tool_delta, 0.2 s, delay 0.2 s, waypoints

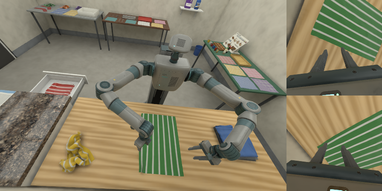R 79 807 194, 3 100 -9, 65 5 76, 55. L 446 813 155, -27 96 12, -46 -24 86, 53. Base. Camera 1752, 8 77 63, 99 -11 0

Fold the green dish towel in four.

R522527484496504465500 L496545494510486534500 B500500500
